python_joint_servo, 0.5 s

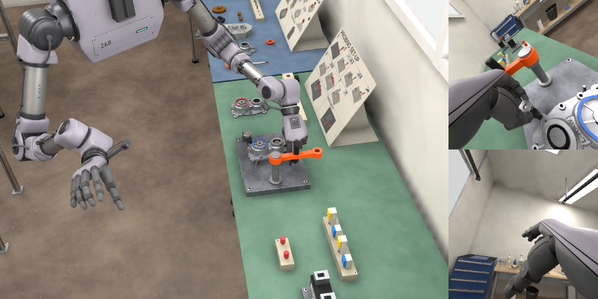R joints 2 25 129 146 50 -109, 569 -331 465, 88 -15 -44, 32 -50 80, 96, tips 15 -12 123, 26 105 124, 5 106 125, -16 106 122, -40 102 103. L joints -12 29 98 46 -51 -31, 406 382 87, 1 0 -100, -89 46 -1, 22, tips 16 -27 124, 22 -65 125, 5 -63 125, -12 -43 56, -28 -40 51. Torso joints 681. Base. Camera 1423 -563 1333, -63 41 -66, 60 80 -7
right.servo_j([0.036, 0.440, 2.250, 2.552, 0.872, -1.899])
right.gripper.move(0.096)
right.move_thumb(0.015, -0.012, 0.123)
right.move_index(0.026, 0.105, 0.124)
right.move_middle(0.005, 0.106, 0.125)
right.move_ring(-0.016, 0.106, 0.122)
right.move_little(-0.040, 0.102, 0.103)
left.servo_j([-0.202, 0.504, 1.708, 0.806, -0.898, -0.535])
left.gripper.move(0.022)
left.move_thumb(0.016, -0.027, 0.124)
left.move_index(0.022, -0.065, 0.125)
left.move_middle(0.005, -0.063, 0.125)
left.move_ring(-0.012, -0.043, 0.056)
left.move_little(-0.028, -0.040, 0.051)
torso.move(0.681)
base.move(0.000, 0.000, 0.000)

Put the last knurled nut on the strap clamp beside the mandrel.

left.servo_j([-0.201, 0.504, 1.707, 0.807, -0.898, -0.537])
left.gripper.move(0.027)
left.move_thumb(0.016, -0.025, 0.124)
left.move_index(0.022, -0.067, 0.126)
left.move_middle(0.005, -0.067, 0.126)
left.move_ring(-0.012, -0.044, 0.056)
left.move_little(-0.027, -0.040, 0.051)
